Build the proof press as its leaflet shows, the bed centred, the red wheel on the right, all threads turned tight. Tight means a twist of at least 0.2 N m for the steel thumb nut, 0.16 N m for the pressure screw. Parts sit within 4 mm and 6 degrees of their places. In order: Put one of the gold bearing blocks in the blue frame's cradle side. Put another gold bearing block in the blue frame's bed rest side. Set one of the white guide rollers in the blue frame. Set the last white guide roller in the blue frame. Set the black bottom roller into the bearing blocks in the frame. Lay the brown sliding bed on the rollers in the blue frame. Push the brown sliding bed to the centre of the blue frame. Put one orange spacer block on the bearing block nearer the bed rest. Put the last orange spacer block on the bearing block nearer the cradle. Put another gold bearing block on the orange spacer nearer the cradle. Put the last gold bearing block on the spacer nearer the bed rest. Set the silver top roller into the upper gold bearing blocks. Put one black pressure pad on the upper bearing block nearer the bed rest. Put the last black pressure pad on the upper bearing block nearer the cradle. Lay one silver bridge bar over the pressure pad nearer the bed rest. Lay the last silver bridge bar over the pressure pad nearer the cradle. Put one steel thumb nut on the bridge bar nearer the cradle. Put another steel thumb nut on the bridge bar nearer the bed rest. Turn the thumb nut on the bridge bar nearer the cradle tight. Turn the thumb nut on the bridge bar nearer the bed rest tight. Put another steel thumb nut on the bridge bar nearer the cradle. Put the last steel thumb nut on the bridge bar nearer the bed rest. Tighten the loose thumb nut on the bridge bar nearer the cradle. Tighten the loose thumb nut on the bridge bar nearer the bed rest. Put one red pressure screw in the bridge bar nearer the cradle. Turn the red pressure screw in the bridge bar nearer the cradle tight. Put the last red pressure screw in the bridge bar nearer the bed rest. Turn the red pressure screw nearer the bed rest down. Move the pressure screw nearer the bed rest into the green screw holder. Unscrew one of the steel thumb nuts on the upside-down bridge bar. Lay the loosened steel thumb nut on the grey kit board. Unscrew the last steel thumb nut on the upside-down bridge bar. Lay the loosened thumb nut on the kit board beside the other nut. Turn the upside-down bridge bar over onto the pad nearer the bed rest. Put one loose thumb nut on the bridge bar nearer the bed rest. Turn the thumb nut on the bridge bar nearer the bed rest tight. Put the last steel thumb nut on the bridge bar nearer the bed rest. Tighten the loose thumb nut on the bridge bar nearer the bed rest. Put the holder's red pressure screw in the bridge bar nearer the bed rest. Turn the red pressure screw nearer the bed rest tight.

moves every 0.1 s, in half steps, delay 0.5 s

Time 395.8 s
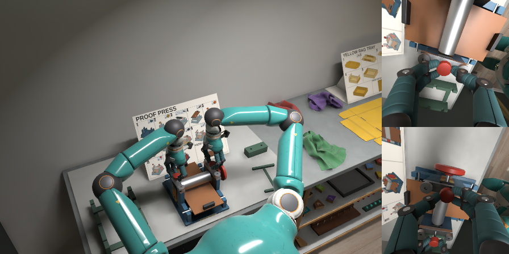C539 R522752501501600500560500420019t500483644i512519646m488518646e596703507 L487750483500600500565500424018t500518644i512481646m488483646e436708430

R500500500500530500500
R502500501500556500500e503488493
R503498499500566500500
R503498499500564500500
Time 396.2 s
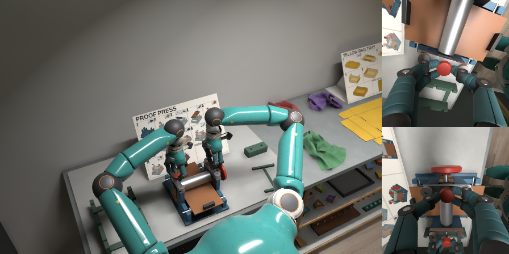C539 R523752501500600500547500412019t500483644i512519646m488518646e597703507 L487750483500600500565500424018t500518644i512481646m488483646e436708430

R502500501500540500500
hold
R502500501500502500500
hold
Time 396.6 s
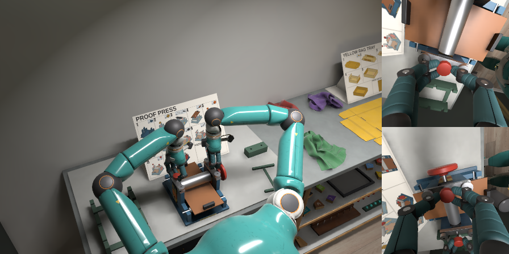C539 R523752501501600500513500401019t500483644i512519646m488518646e597701506 L487750483500600500565500424018t500518644i512481646m488483646e436708430

hold
hold
R501500498501530503500
R501500498501560503500
